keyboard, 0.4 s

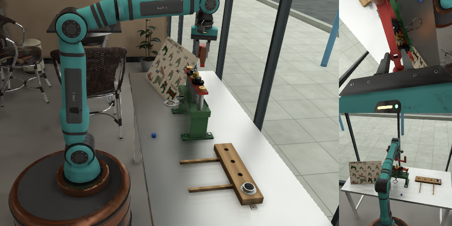R 167 450 1309, 0 100 0, -100 0 6, 31. Base. Camera 810, 2 50 87, 100 -5 0

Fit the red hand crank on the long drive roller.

> a12 f10 s7 q10 x11
